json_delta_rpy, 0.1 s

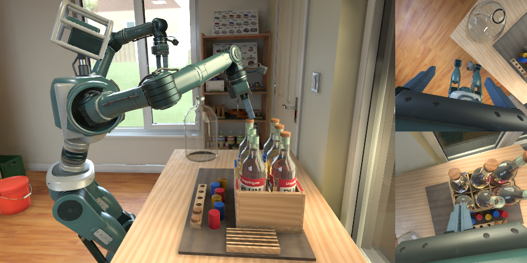R 541 -404 316, 30 -16 -94, -48 -88 0, 3. L 388 152 459, 0 0 -100, 0 -100 0, 110. Base. Camera 29 -1167 509, 36 89 -26, 92 -38 -3

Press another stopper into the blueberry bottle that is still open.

{"right": {"position": {"x": -0.8, "y": 0.6, "z": 1.6}, "rotation": {"roll": -0.2, "pitch": 0.0, "yaw": 0.0}, "grip": 0.33}}
